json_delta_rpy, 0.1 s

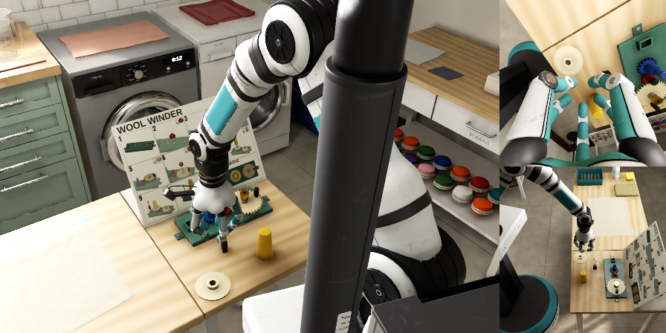R 518 185 155, 1 0 -100, 45 -89 0, 39, tips 0 -28 146, 26 -9 147, 16 22 146, -16 23 146, -26 -9 147. Base. Camera -314 341 960, 77 -23 -59, -28 -96 0

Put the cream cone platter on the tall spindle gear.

{"arm": {"position": {"x": -13.2, "y": 7.5, "z": -10.6}, "rotation": {"roll": 0.0, "pitch": 0.0, "yaw": -1.0}}}
